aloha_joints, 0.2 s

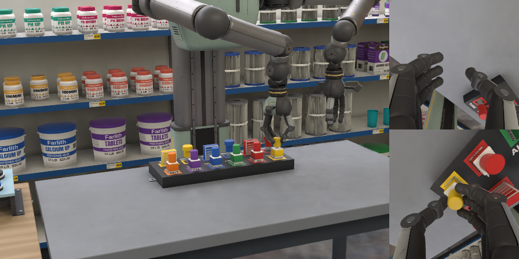R joints 79 -12 -110 94 -72 -12 -31, 304 127 104, 0 1 -100, -68 -73 -1, 18, tips 0 -17 145, 23 11 145, 0 19 147, -23 11 145. L joints 94 80 -126 135 -66 -21 -85, 278 354 140, 1 0 -100, 71 -71 1, 36, tips 0 28 145, 23 -26 147, 0 -26 147, -23 -25 147. Torso joints 915. Base. Camera 1908 -711 608, -92 31 -25, 33 94 -3
[1.647, 1.402, -2.193, 2.356, -1.157, -0.365, -1.481, 0.28, 0.000, 0.028, 0.145, 0.023, -0.026, 0.147, 0.000, -0.026, 0.147, -0.023, -0.025, 0.147, 1.380, -0.211, -1.926, 1.647, -1.259, -0.206, -0.538, 0.15, 0.000, -0.017, 0.145, 0.023, 0.011, 0.145, 0.000, 0.019, 0.147, -0.023, 0.011, 0.145, 0.915, 0.000, 0.000, 0.000]

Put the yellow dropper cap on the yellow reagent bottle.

[1.651, 1.404, -2.191, 2.359, -1.162, -0.362, -1.479, 0.28, 0.000, 0.028, 0.145, 0.023, -0.025, 0.146, 0.000, -0.026, 0.146, -0.023, -0.025, 0.146, 1.385, -0.214, -1.936, 1.651, -1.253, -0.206, -0.024, 0.03, 0.000, -0.010, 0.142, 0.023, 0.011, 0.145, 0.000, 0.010, 0.144, -0.023, 0.011, 0.145, 0.913, 0.000, 0.000, 0.000]
